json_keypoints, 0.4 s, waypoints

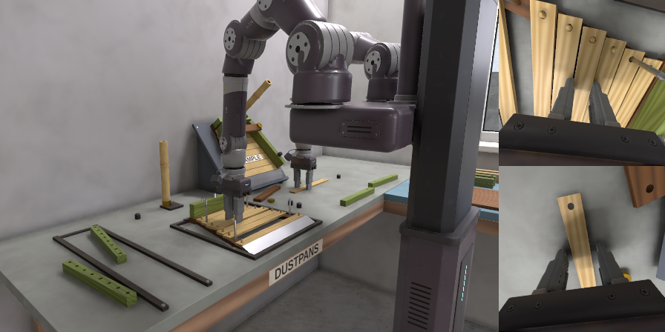R 446 -380 15, -1 0 -100, 100 0 -1, 45. L 372 111 31, 1 0 -100, 100 1 1, 26. Base. Camera -307 820 388, 64 -74 -20, -75 -66 0
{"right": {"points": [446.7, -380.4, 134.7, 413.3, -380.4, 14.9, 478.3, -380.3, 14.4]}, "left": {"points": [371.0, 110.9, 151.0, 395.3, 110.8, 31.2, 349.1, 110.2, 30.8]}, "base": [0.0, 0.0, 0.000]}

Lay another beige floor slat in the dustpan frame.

{"right": {"points": [446.7, -380.8, 135.2, 431.0, -380.7, 15.3, 460.6, -380.7, 15.1]}, "left": {"points": [371.8, 111.1, 151.0, 400.8, 110.8, 31.1, 343.7, 110.0, 30.9]}, "base": [0.3, 0.0, 0.000]}
